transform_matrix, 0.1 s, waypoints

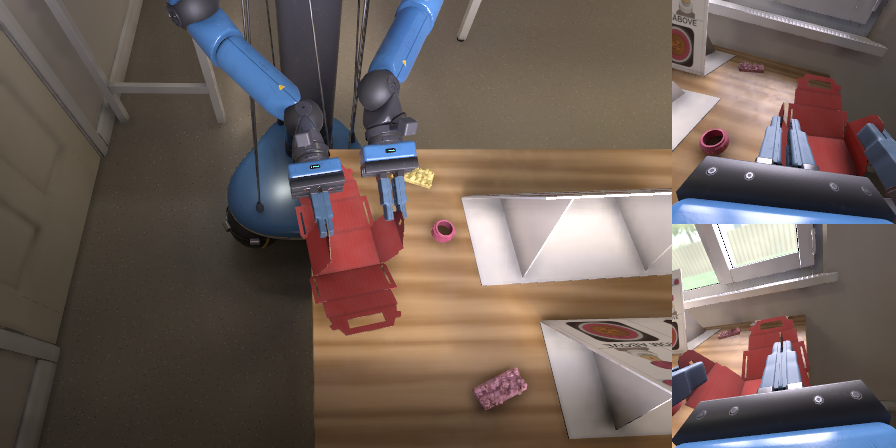R 511 42 92, 97 20 -11, 20 -98 0, 1. L 478 166 90, 91 14 -38, 15 -99 1, 13. Base. Camera 819 20 746, -44 6 -90, 1 100 6
right matrix: 0.105 0.197 0.975 0.511 0.018 -0.980 0.197 0.042 0.994 -0.003 -0.106 0.092; gripper: 0.001
left matrix: 0.375 0.153 0.914 0.478 0.063 -0.988 0.140 0.166 0.925 0.005 -0.380 0.090; gripper: 0.013
base: 0.000 0.000 0.000

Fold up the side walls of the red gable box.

right matrix: 0.116 0.185 0.976 0.511 0.020 -0.983 0.184 0.041 0.993 -0.002 -0.118 0.093; gripper: 0.000
left matrix: 0.374 0.142 0.917 0.477 0.057 -0.990 0.130 0.165 0.926 0.004 -0.378 0.090
base: -0.001 0.000 0.000
